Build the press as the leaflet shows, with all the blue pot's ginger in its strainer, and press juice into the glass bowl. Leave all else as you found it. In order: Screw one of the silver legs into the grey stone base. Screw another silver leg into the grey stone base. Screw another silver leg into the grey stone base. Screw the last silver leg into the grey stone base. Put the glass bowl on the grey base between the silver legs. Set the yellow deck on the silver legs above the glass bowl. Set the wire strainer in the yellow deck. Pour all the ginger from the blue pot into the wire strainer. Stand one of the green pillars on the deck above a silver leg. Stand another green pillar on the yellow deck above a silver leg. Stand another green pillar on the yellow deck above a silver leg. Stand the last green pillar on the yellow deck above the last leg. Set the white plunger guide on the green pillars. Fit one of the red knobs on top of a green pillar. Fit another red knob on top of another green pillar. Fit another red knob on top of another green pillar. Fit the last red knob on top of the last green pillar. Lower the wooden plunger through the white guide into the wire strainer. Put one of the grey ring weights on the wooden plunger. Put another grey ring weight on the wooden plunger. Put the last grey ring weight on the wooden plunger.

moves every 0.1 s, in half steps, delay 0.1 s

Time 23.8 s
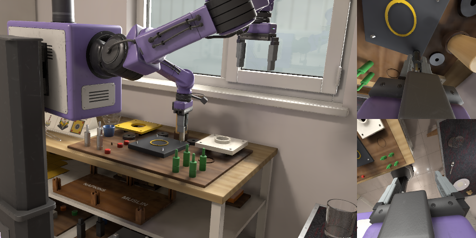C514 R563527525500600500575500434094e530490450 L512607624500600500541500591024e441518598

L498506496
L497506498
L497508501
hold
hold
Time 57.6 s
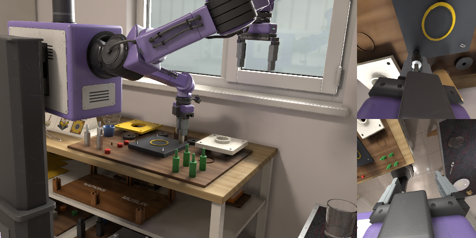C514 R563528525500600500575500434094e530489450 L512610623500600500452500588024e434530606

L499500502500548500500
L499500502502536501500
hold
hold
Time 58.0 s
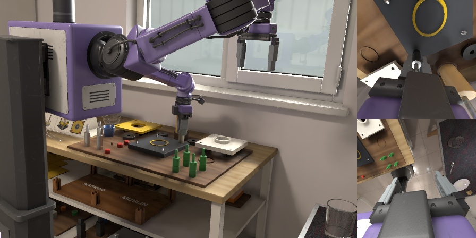C514 R563528525500600500575500434094e530489450 L512611624499600500471500596024e434530606

hold
hold
L497500501500502500514
hold
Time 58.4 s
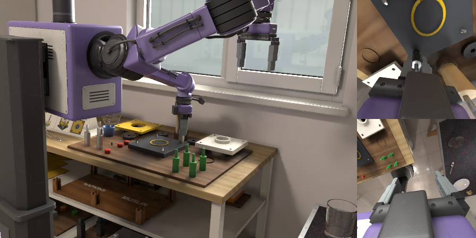C514 R563528525500600500575500434094e530489450 L512611624499600500472499596038e434530606

hold
hold
L501496498
L501478498e493494508
L498458499500496500500
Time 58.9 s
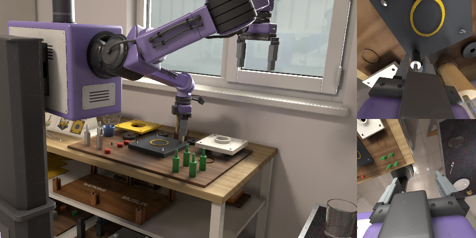C514 R563528525500600500575500434094e530489450 L512610624499600500473500596038e434530606

L479446497500476500500
L456446493500452500503
L429462487500424500500
L410478484500402500500
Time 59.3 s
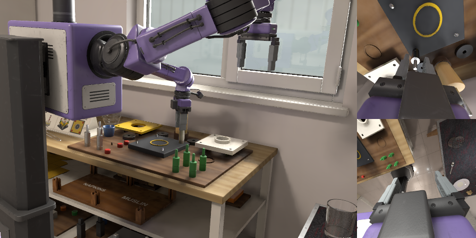C514 R563528525500600500575500434094e530489450 L508602623500600501458499591041e427522615

L399492479500388500500e422436557
L396498477497382501500
L393500478497382501500
L393500478497382501500
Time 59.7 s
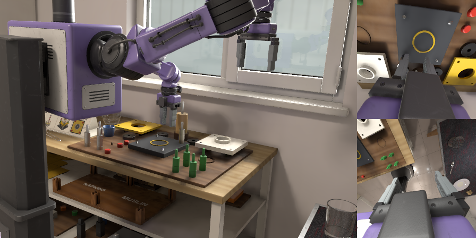C514 R563528525500600500575500434094e530489450 L492600620500600501413500549041e413511623

L393500478499382502500e434438520
L395500479499380502500e435440514
L395498479499380502500e439440507
L395498479499380502500e440436500
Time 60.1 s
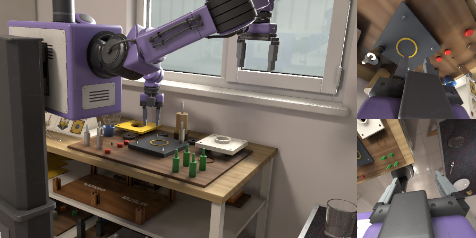C514 R563528525500600500575500434094e530489450 L475600617501600501401501484041e402500626

L395500479499382502500e443438495
L395500479499382502500e448440491
L395500479499382502500e451440486
L395498479499380502500e453440482
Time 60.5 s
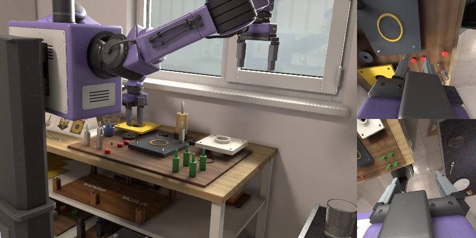C514 R563528525500600500575500434094e530489450 L458600613501600501433501426041e393490625

L395498479499380502500
L396498480499382502500
L400500482499386502500e465444469
L406500483500394500500e472448468
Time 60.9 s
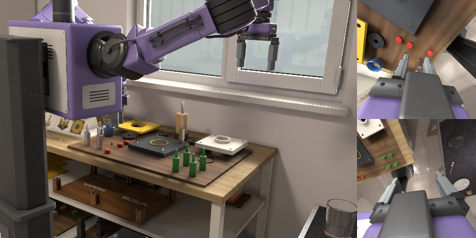C514 R563528525500600500575500434094e530489450 L441600610500600500494500400041e387480620

L421500485500410500500e479458472
L440498489500432500500
L463500493499458502500
hold
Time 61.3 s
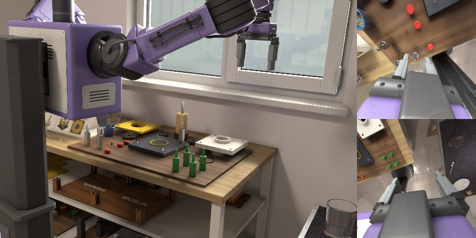C514 R563527525500600500575500434094e530489450 L428600607501600500543500409041e384473616

hold
hold
hold
hold
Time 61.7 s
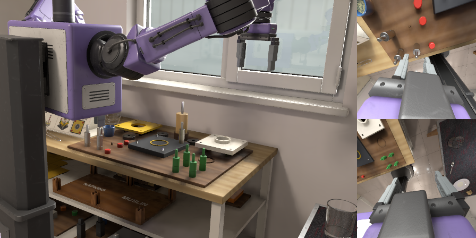C514 R563528525500600500575500434094e530489450 L427600607500600500547500412041e384473616

hold
L500518500
L501536498
L500558500e554532515
L500568500e561542518
L498568499e556546518
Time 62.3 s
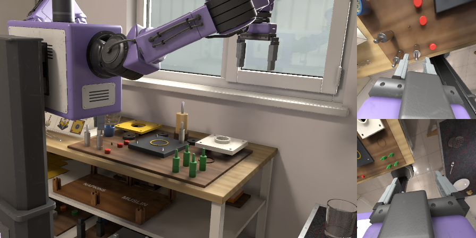C514 R563528525500600500575500434094e530489450 L427606607500600500547500412041e391478618

L500560500e546542517
L499540497e529530510
Le513516505
hold
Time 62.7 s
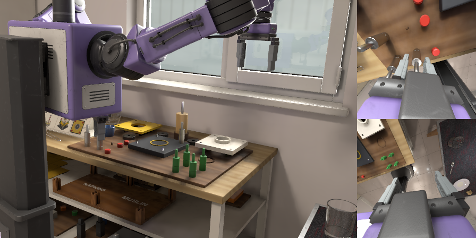C514 R563528525500600500575500434094e530489450 L427615607500600500547500412041e397483620

L500500500500500500460
hold
hold
hold
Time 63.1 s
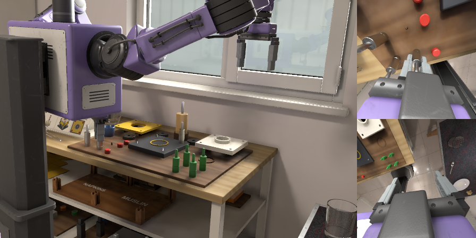C514 R563527525500600500575500434094e530489450 L427616607500600500547500412024e397483620

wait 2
L500478500
L503458502502496501500
L516444512502474501500
L534442522500448500500e476466482
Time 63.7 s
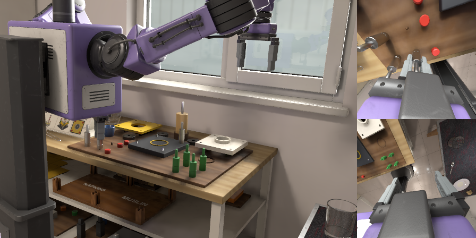C514 R563528526500600500575500434094e530489450 L427612607500600500549500413024e395479618

L556454534500414500500e495480485
L575468547500390500500e519492488
L585478553500374500500e542498487
L590482556501368498500e553502484
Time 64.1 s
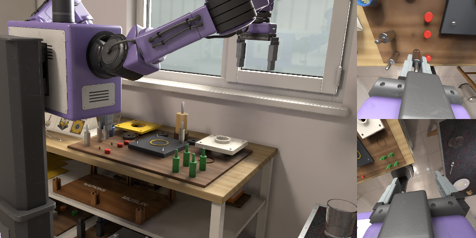C514 R563527525500600500575500434094e530489450 L436604613499600500584501446024e396477616

L591482554501366498500e558504480
L590482556501364498500e561506477
L591482554501364498500e565510475
L590482556501364498500e566514473
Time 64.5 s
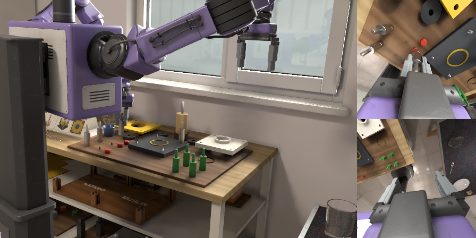C514 R563528525500600500575500434094e530489450 L451602623499600500598501521024e406478613

L591484554501366498500e567518471
L590482556501366498500e567524471
L591482554501364498500e570530471
L588482555503366499500e574534464
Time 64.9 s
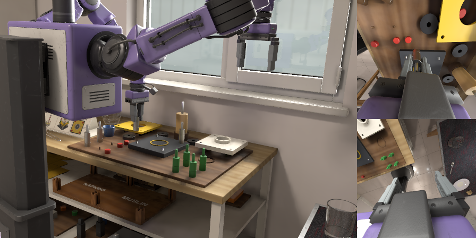C514 R563528525500600500575500434094e530489450 L466599632499600500555500584024e418482608

L582484549503376499500e581536451
L574486544503390499500e572540454
L559488534501412498500e557536461
L545490526501436498500e549532463
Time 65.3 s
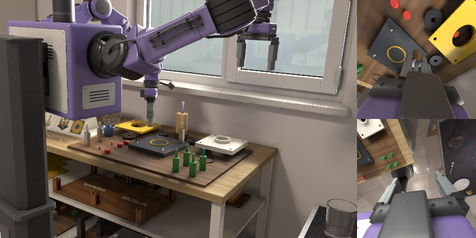C514 R563528525500600500575500434094e530489450 L479596640499600500488500599024e430488601

L526494515501462498500e533520470
hold
hold
hold
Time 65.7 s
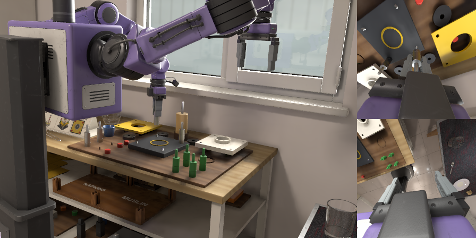C514 R563528525500600500575500434094e530489450 L484596643500600501466499594024e434491597

hold
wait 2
L500518500
L502536501
L502552501
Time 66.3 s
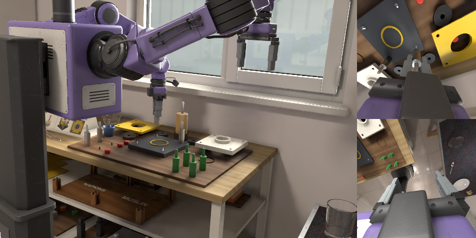C514 R563528525500600500575500434094e530489450 L484597643500600501466499594024e434492598

L502554501
L500546500
L500536500502500501500
L499526497
